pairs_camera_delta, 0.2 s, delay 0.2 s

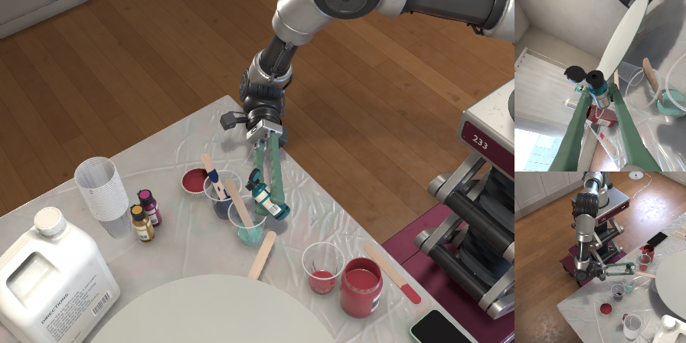R 21 53 1052, 5 84 -53, -57 46 68, 30. Camera 1003, -6 -61 -79

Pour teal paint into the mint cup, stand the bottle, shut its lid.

position x=-2 y=+12 z=-10 rotation rx=-1.7 ry=+6.1 rz=-0.9 grip=-4
